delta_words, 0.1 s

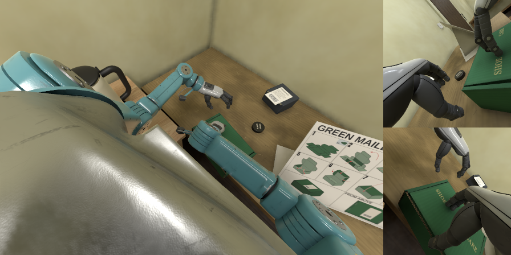R 82 561 272, -1 100 -3, 60 3 80, 80, tips 16 1 124, 21 95 126, 4 95 125. L 129 559 441, 39 91 -10, -88 41 23, 64, tips 15 -7 125, 21 -86 125, 4 -87 125. Base. Head 45 60. Camera 657, 0 86 51, 100 0 0

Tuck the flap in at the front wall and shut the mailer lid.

R left 1 down 6 tipnear 1 tipleft 1 close 1t500500500i500499499m500498500 L left 6 up 26 away 9 tipaway 0 open 1t500500500i500500500m500500501 B500500500
